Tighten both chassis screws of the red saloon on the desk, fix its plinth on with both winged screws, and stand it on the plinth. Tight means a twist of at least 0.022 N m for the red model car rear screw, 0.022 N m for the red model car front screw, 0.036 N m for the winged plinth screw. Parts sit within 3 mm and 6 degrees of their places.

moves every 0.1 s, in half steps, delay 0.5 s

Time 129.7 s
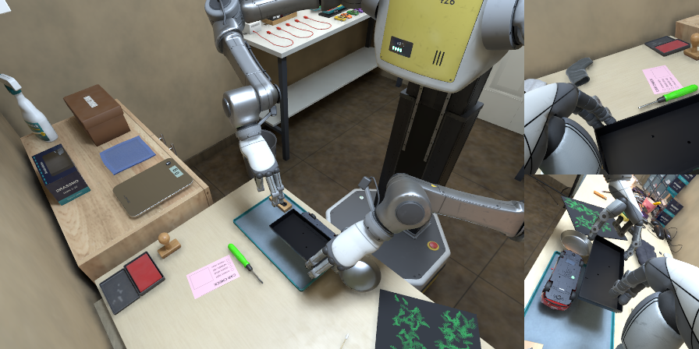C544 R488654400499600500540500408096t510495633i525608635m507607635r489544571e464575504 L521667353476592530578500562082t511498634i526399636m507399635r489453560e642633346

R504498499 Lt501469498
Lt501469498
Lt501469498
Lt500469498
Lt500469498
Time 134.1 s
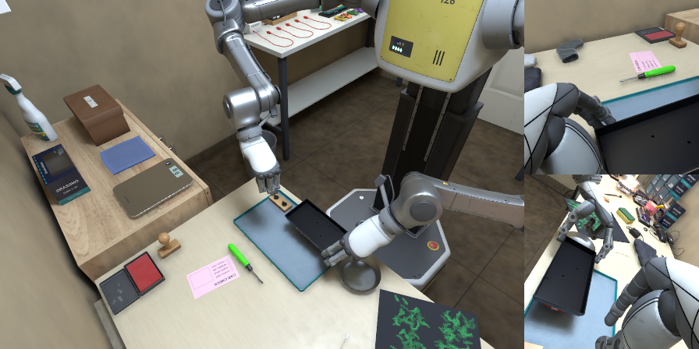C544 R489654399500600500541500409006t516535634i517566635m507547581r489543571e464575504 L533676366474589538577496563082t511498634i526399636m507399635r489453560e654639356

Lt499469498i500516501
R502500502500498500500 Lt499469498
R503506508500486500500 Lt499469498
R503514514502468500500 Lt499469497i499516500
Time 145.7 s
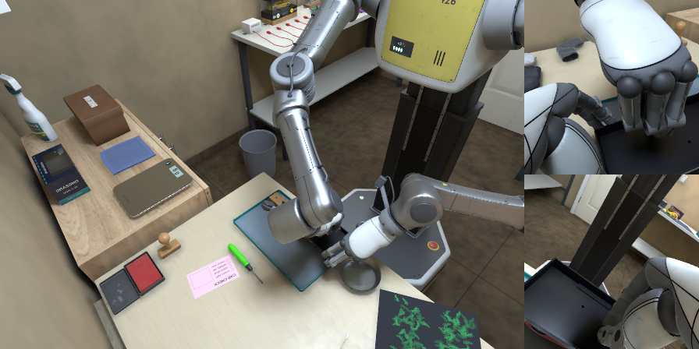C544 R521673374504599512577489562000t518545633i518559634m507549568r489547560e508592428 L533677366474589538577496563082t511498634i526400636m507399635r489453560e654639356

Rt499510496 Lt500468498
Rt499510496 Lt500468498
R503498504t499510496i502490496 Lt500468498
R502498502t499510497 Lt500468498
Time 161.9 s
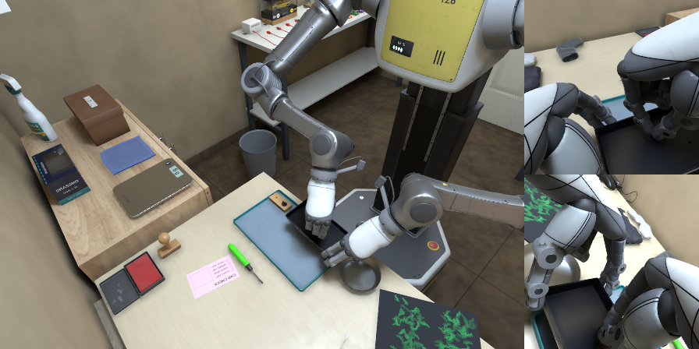C544 R521674375496600500472499404000t518545634i518558634m507549567r489547560e487619478 L533677366474589538577496563082t511498634i526400636m507399635r489453560e654639356

Rt501505498i500497499m500500502r500499501 Lt501469498
Rt500504499m500499503r500498503 Lt501469498
Rt500497501i499505502m500499507r500497506 Lt501469498i498516500
Ri499501502m499499511r500497510 Lt501469498
Rt500501499i500501500r500499507 Lt501469498
Rt501506498i501495498m500500503r500500502 Lt501468498
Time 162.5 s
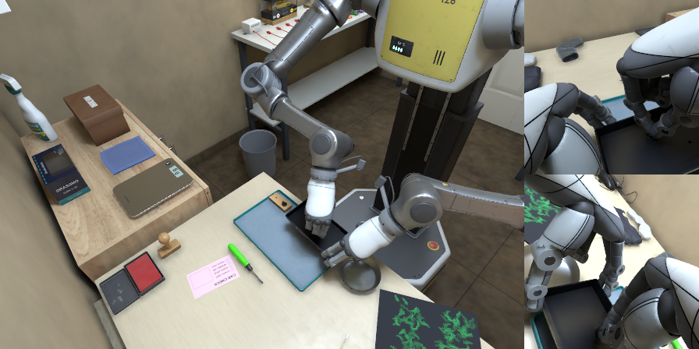C544 R521674375496600500472499404000t518547633i518557634m507549567r489547560e487619478 L533677366474589538577496563082t511498634i526400636m507399635r489453560e654639356

Rt500506498m500500497r500501497 Lt501468498
Rt500506499i500495499 Lt501468498
R502498502t500505499m500500497r500500497 Lt501469498
Rt500505499m500500497r500501498 Lt501469498
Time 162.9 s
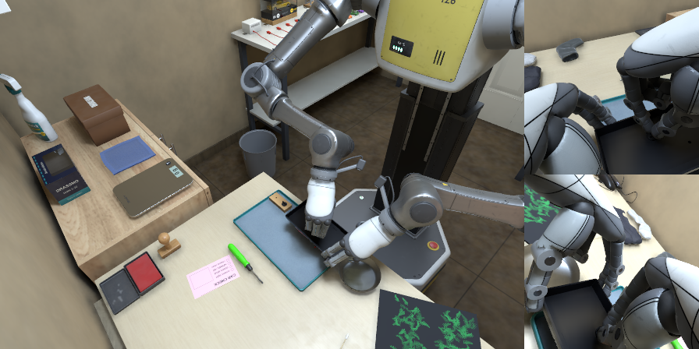C544 R521674375496600500472499404000t518545634i517560636m507547577r489543569e487619478 L533677366474589538577496563082t511498634i526400635m507399635r489453560e654639356

Rt500505498i501495498 Lt501468498
Rt500505498 Lt501468498
Rt500505498 Lt501468498
R500500502500492498500t500505498 Lt501469498
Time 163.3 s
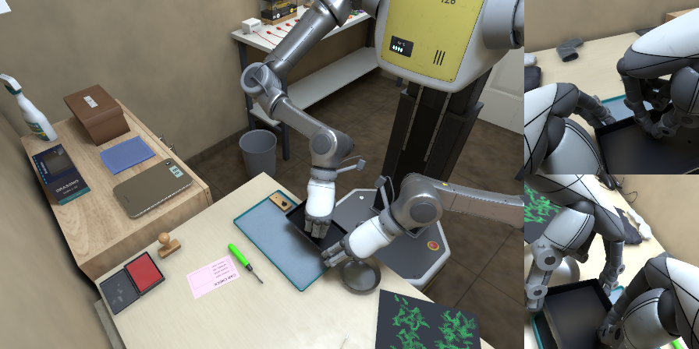C544 R521674375496600500472499404000t518547634i518559635m507547576r489544567e487619478 L533677366474589538577496563082t511498634i526400635m507399635r489453560e654639356

R498502502502472498500t500505499 Lt501469498
R498504502501448496500t500505499r500500499 Lt501468498
R500504502501418494500 Lt501469498
R498504502501404494500e441372468 Lt501469498
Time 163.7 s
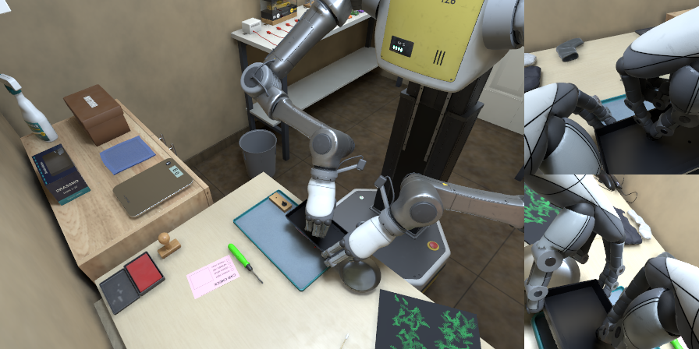C544 R521674375496600500472499404000t518548634i518558635m507547574r489545566e487619478 L533677366474589538577496563082t511498634i526400635m507399635r489453560e654639356

R496504503501420494500 Lt501468498
R496502503501442494500 Lt501468498
R501502504503452493500 Lt501468498
R499504504503454495500e507392419 Lt501468498
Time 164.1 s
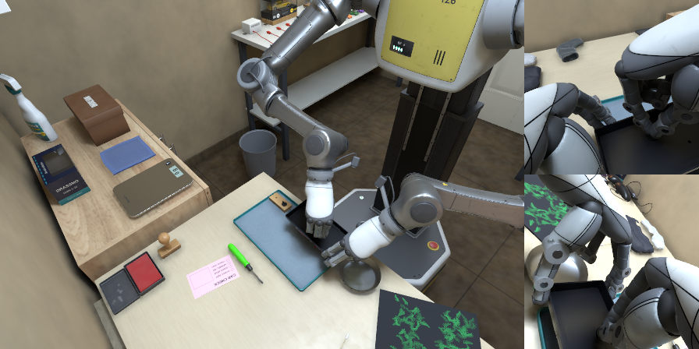C544 R521674375498600500498500400000t518548634i518558635m507547574r489545565e480609478 L533677366474589538577496563082t511498634i526400635m507399635r489453560e654639356

R496504501502454498500e516426432 Lt501468498
R496504501502452498500e516492465 Lt501468498
R501504504501448496500 Lt500469498
R503502506501444496500 Lt500469498m500516499
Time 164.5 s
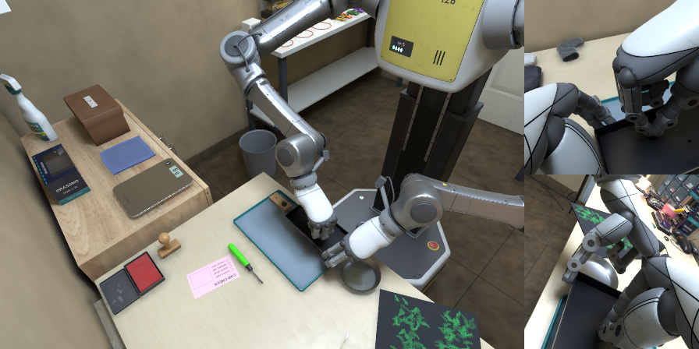C544 R521674375501600500545500411000t518548634i518558635m507547574r489545565e474591471 L533677365474589538577496563082t511498634i526400635m507399635r489453560e654639356

R503504504503440495500 Lt500469498
R502506502503420495500t500505498 Lt500469498
R504506499503400493500e577546410 Lt500469498
R504506499502388491500 Lt500469498
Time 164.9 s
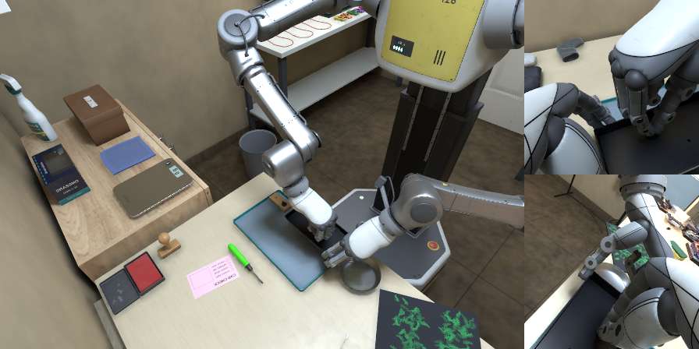C544 R520674374503600502575499434000t518548634i518558635m507547574r489545565e476579460 L533677365474589538577496563082t511497634i525399635m507399635r489453560e654639356

R506506501503386493500t500504498 Lt500469498
R507506503503398495500t500504499 Lt500469498
R507506505503416495500t500504499e613506408 Lt500469498
R503506506504448497500t500505499 Lt500469498
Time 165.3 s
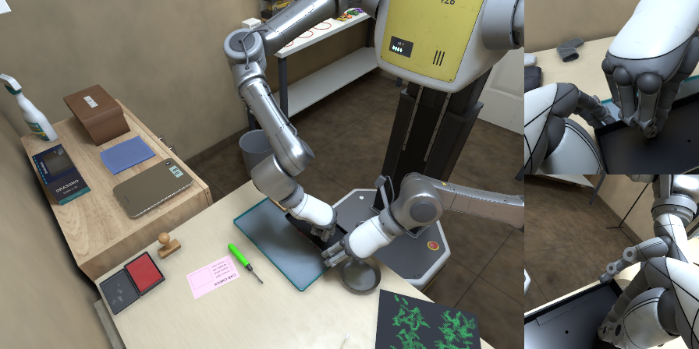C544 R520674374505600504597496478000t518549634i518558635m507547574r489545565e485589450 L533677366474589538577496563082t511498634i525399635m507399635r489453560e654639356

Rt500506498 Lt500469498i500516501
R501508508t500506498 L497498505t500469498
Rt500505498 Lt500469498
R501508508t500505498 L497498505t500469498
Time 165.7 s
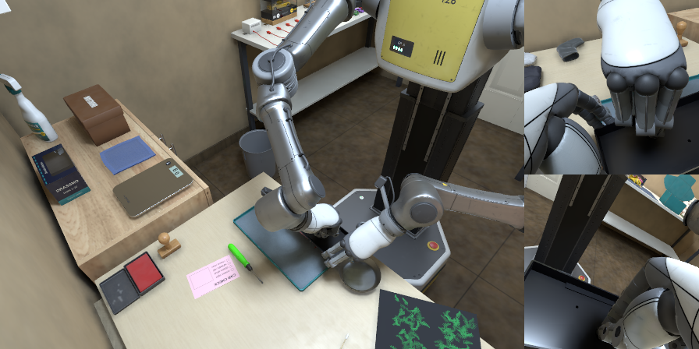C544 R521674374505599509586491549000t518548634i518558635m507547574r489545565e506592430 L533677365474589538577496563082t511498634i525399635m507399635r489453560e654639356

R501508508t500505498 L497498505t500469498
R503508508t500505498 L499500506t500469498
R505508507t500505498 L501500506t500469498
R507508507t500505498 L503498504t500469498
